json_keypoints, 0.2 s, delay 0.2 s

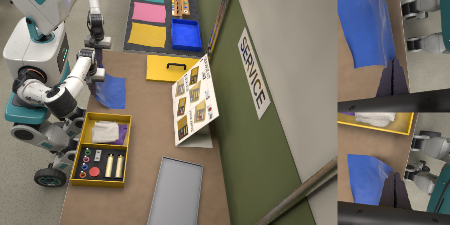R 287 -103 111, 0 13 -99, -100 3 0, 2. L 293 106 114, 0 -7 -100, -100 3 0, 2. Base. Camera 494 -1046 1131, 13 63 -77, 99 -4 13
{"right": {"points": [286.9, -119.3, 230.1, 298.3, -103.7, 111.1, 276.5, -103.0, 111.1]}, "left": {"points": [292.9, 114.9, 233.3, 282.0, 106.6, 113.6, 303.7, 106.0, 113.7]}, "base": [0.0, 0.0, 0.000]}

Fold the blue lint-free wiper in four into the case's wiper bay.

{"right": {"points": [322.1, -119.1, 229.2, 318.2, -102.6, 110.0, 298.3, -102.5, 112.3]}, "left": {"points": [324.9, 114.7, 232.1, 303.0, 106.9, 113.9, 322.9, 106.2, 112.0]}}
